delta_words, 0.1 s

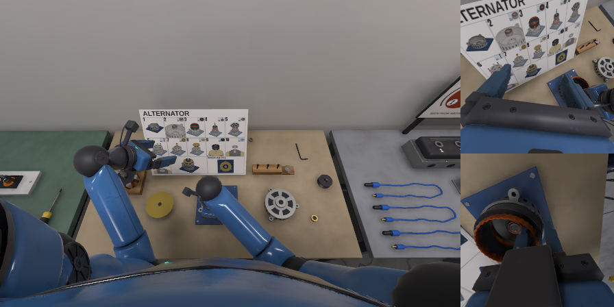R -61 785 235, 0 100 0, -15 0 -99, 30. L -230 581 375, 42 71 57, 80 0 -59, 94. Base. Camera 848, 0 84 54, 100 0 0

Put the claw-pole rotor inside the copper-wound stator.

R up 12 near 1 L left 11 close 40 B500500500
